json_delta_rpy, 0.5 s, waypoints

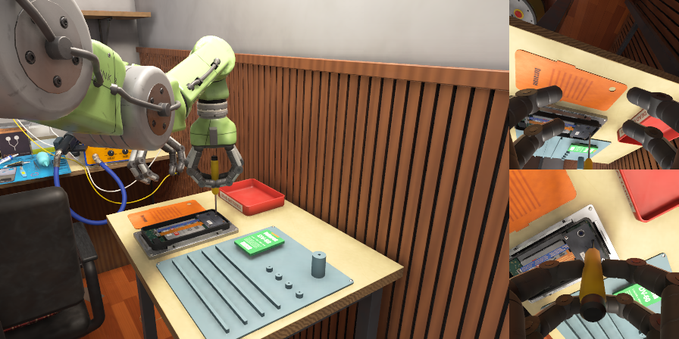R 527 132 922, 0 0 -100, 83 -56 0, 11, tips 18 -14 130, 18 13 130, -18 6 129, -18 -6 129. L 505 323 895, 9 -42 -90, 98 21 0, 60, tips 19 38 139, 18 -38 138, -18 -38 138, -18 38 138. Base. Camera 116 -478 1218, 61 72 -34, 76 -65 0

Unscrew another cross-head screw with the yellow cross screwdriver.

{"right": {"position": {"x": -1.6, "y": 0.6, "z": 2.5}, "rotation": {"roll": -0.3, "pitch": 0.1, "yaw": -3.2}, "grip": 0.00, "thumb": {"thumb_x": 0.0, "thumb_y": 8.2, "thumb_z": -4.2}, "index": {"index_x": 0.0, "index_y": -13.8, "index_z": -7.8}, "middle": {"middle_x": 0.0, "middle_y": -10.6, "middle_z": -6.4}, "ring": {"ring_x": 0.0, "ring_y": 10.6, "ring_z": -6.4}}, "left": {"position": {"x": -0.3, "y": -0.1, "z": -0.1}, "rotation": {"roll": 0.3, "pitch": 0.1, "yaw": -0.1}, "grip": 0.48, "thumb": {"thumb_x": 0.0, "thumb_y": 0.2, "thumb_z": 0.3}, "index": {"index_x": 0.0, "index_y": 0.1, "index_z": 0.0}, "middle": {"middle_x": 0.0, "middle_y": -0.1, "middle_z": 0.0}}, "base": {"forward": -0.2, "left": 0.1, "turn_left": 0.0}}
